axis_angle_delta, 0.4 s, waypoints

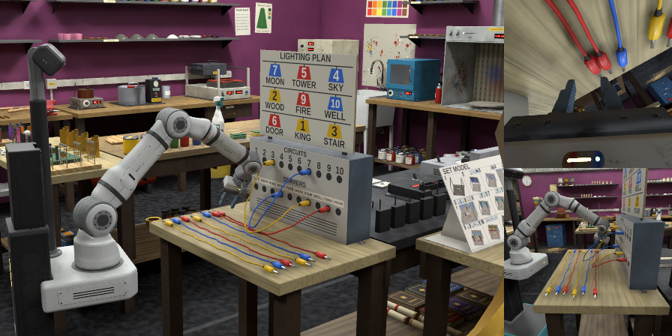R 617 247 900, -22 52 -82, -95 9 31, 37. Base. Camera -300 -2013 1587, 40 89 -22, 91 -41 0

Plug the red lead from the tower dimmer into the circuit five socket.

position: -0.6 0.1 -2.4; rotation: -0.81 0.17 0.57 0.6
base: 0.0 0.0 0.0
